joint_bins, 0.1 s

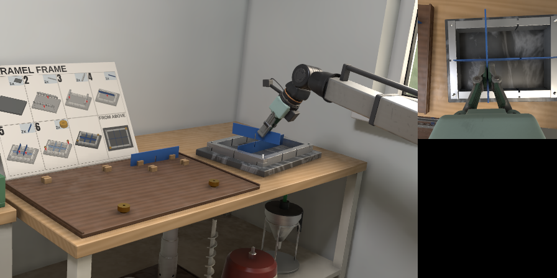R joints 10 96 144 152 10 -64 162, 914 -117 99, 54 6 -84, 10 -99 -1, 2. Torso joints 578. Base. Camera -150 1242 521, 67 -70 -26, -70 -70 9

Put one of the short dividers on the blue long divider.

128 127 128 128 128 129 128 0 128 128 128 128
